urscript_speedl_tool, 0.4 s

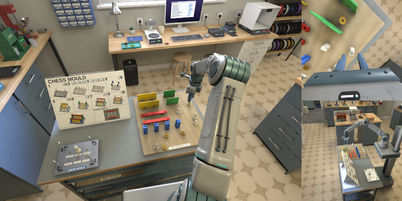R 260 668 689, 0 100 0, 58 0 81, 37. Base. Camera 747, 0 71 71, 100 0 0

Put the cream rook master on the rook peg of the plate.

speedl(in_tool([0.002, -0.002, 0.081, 0.00, 0.00, 0.00]), a=5)
rq_move(170)
set_base([0.000, 0.000, 0.000])
